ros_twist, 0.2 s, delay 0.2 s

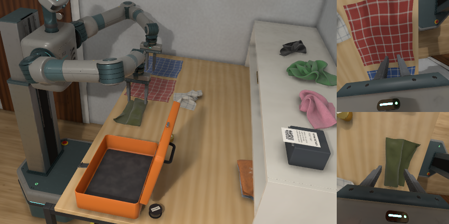R 504 -13 89, 0 0 -100, -100 0 0, 81. L 490 361 91, 0 0 -100, -100 1 0, 30. Base. Camera 875 -1472 1068, -11 81 -57, 98 18 6

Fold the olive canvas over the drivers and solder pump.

right_twist: {linear: {x: 0.005, y: 0.011, z: -0.066}, angular: {x: 0.00, y: 0.00, z: 0.00}}
right_gripper: {position: 0.082}
left_twist: {linear: {x: 0.000, y: 0.000, z: 0.000}, angular: {x: 0.00, y: 0.00, z: 0.00}}
left_gripper: {position: 0.030}
cmd_vel: {linear: {x: 0.000, y: 0.000}, angular: {z: 0.00}}
